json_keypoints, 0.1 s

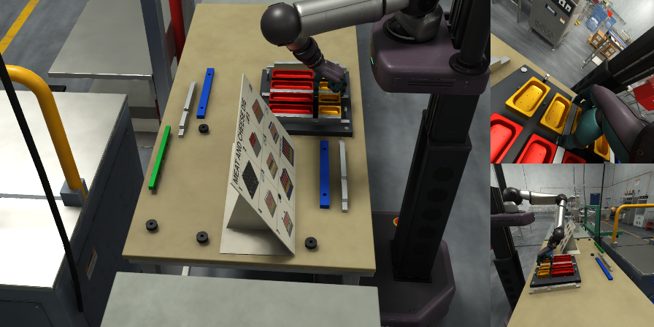R 239 -175 900, 0 -2 -100, -100 0 0, 47, tips 14 2 124, 15 82 125, 6 45 62, -10 43 56, -22 42 51. Base. Camera 342 1354 2058, 9 -71 -70, -100 -9 -3
{"arm": {"points": [238.8, -172.5, 1020.2, 271.8, -174.8, 900.1, 205.3, -174.5, 900.3], "thumb": [14.2, 1.9, 124.4], "index": [14.7, 82.0, 125.2], "middle": [6.5, 45.0, 62.5], "ring": [-10.3, 43.0, 56.3], "little": [-21.8, 41.6, 51.0]}, "base": [0.0, 0.0, 0.000]}

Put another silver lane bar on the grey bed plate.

{"arm": {"points": [238.5, -172.5, 1019.3, 274.5, -174.8, 899.4, 203.1, -174.5, 899.2], "thumb": [14.0, -1.4, 124.4], "index": [14.7, 85.4, 125.1], "middle": [6.5, 45.0, 62.4], "ring": [-10.6, 42.5, 55.7], "little": [-21.2, 40.9, 51.1]}, "base": [0.0, 0.1, 0.000]}
